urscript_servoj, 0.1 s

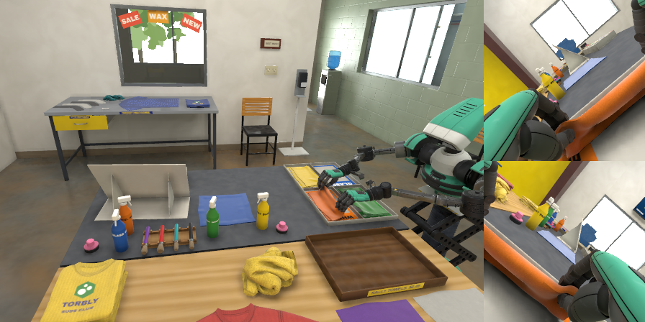R joints 82 38 -67 91 16 -48 58, 750 -117 52, 55 6 -83, 82 13 55, 0, tips 13 45 122, 21 57 126, 3 57 125, -13 50 122, -27 52 110. L joints 107 34 -100 87 21 -42 80, 754 71 51, 53 -8 -84, -83 18 -54, 0, tips 20 -46 122, 21 -62 127, 5 -54 125, -13 -49 121, -28 -51 109. Torso joints 132. Base. Camera 1515 1087 806, -22 -88 -41, -97 23 4
servoj([1.4335, 0.6654, -1.1738, 1.5871, 0.2775, -0.8365, 1.0194]) # right
rq_move(255) # right
set_thumb([0.013, 0.045, 0.122]) # right
set_index([0.021, 0.057, 0.126]) # right
set_middle([0.003, 0.057, 0.125]) # right
set_ring([-0.013, 0.050, 0.122]) # right
set_little([-0.027, 0.052, 0.110]) # right
servoj([1.8654, 0.5908, -1.7433, 1.5132, 0.3744, -0.7338, 1.3898]) # left
rq_move(255) # left
set_thumb([0.020, -0.046, 0.122]) # left
set_index([0.021, -0.062, 0.127]) # left
set_middle([0.005, -0.054, 0.125]) # left
set_ring([-0.013, -0.049, 0.121]) # left
set_little([-0.028, -0.051, 0.109]) # left
set_torso([0.132])
set_base([0.000, 0.000, 0.0000])

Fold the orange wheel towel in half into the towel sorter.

servoj([1.4348, 0.6803, -1.1923, 1.6080, 0.2663, -0.8388, 1.0447]) # right
set_thumb([0.021, 0.079, 0.100]) # right
set_index([0.020, 0.032, 0.114]) # right
set_middle([0.005, 0.045, 0.119]) # right
servoj([1.8559, 0.6026, -1.7409, 1.5384, 0.3552, -0.7470, 1.4021]) # left
set_thumb([0.021, -0.079, 0.101]) # left
set_index([0.020, -0.032, 0.113]) # left
set_middle([0.005, -0.043, 0.119]) # left
set_ring([-0.013, -0.050, 0.121]) # left
set_little([-0.028, -0.052, 0.109]) # left
set_base([0.000, 0.000, -0.0004])
